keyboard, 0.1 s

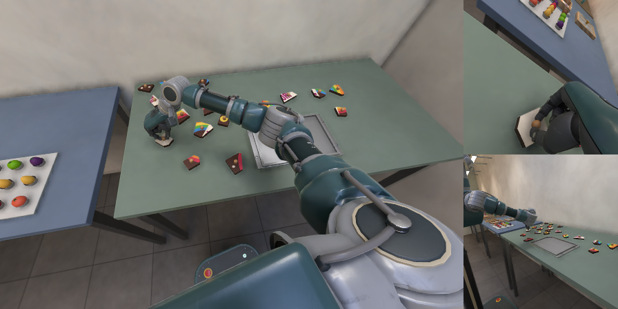R -265 545 413, 0 100 0, -99 0 -12, 2, tips 15 34 124, 16 58 125, 6 44 72, -10 40 63, -21 39 57. Base. Head -22 58. Camera 572, 0 85 52, 100 0 0

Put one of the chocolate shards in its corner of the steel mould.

> d3 r9 e1 x2
